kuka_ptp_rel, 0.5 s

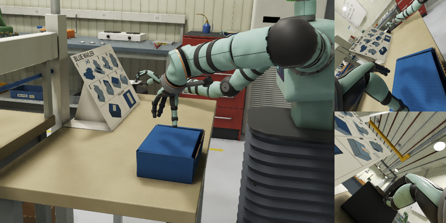R joints 40 19 39 51 113 -37 -96, 697 -460 878, 87 0 -50, 50 0 87, 3, tips 13 32 103, 18 47 104, 4 49 105. L joints 62 96 -64 124 107 -43 2, 431 265 942, 1 0 -100, -63 77 0, 81, tips 13 11 103, 17 -89 104, 4 -90 105. Torso joints 230. Base. Camera 275 1212 1255, 15 -94 -29, -98 -17 4

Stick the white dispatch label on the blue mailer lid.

R: PTP_REL {A1 -0.52, A2 0.83, A3 -2.46, A4 2.90, A5 -2.67, A6 2.33, A7 4.43}
R: GRIP(0.0)
R: SET_thumb({thumb_x 0.4, thumb_y 3.2, thumb_z -0.8})
R: SET_index({index_x -0.7, index_y -3.0, index_z -0.8})
R: SET_middle({middle_x 0.0, middle_y -2.3, middle_z -0.1})
L: PTP_REL {A1 -0.01, A2 0.05, A3 0.01, A4 0.04, A5 0.00, A6 0.03, A7 -0.01}
